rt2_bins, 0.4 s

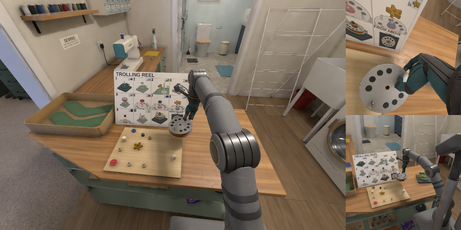R 507 145 121, -52 34 -79, 66 -43 -62, 6, tips 15 25 91, 15 48 91, 6 38 53. Base. Camera 25 167 567, 76 7 -64, 9 -100 0

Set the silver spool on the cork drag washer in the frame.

0 124 56 140 128 128 46 255 128 128 128 128 128 128 128 128 128 128 128 128
